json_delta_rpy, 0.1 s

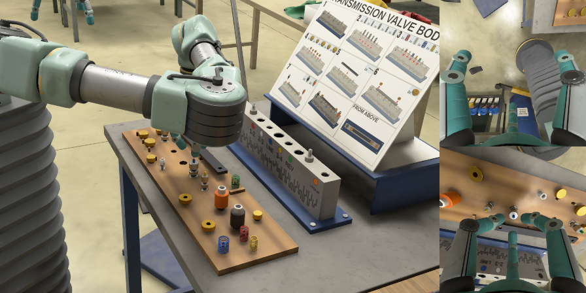R 379 -356 91, 0 0 -100, 67 74 0, 33, tips 0 -24 146, 21 12 146, -21 12 146. L 439 109 281, 0 0 -100, 0 -100 0, 142, tips 0 82 147, 71 -41 147, -71 -41 147. Base. Camera -411 -1007 644, 71 52 -48, 61 -79 4

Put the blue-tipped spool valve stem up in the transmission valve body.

{"right": {"position": {"x": 1.2, "y": 0.3, "z": -11.3}, "grip": 0.22, "thumb": {"thumb_x": 0.0, "thumb_y": 1.6, "thumb_z": 0.0}, "index": {"index_x": -1.6, "index_y": -0.5, "index_z": 0.0}, "middle": {"middle_x": 1.5, "middle_y": -1.1, "middle_z": 0.0}}}
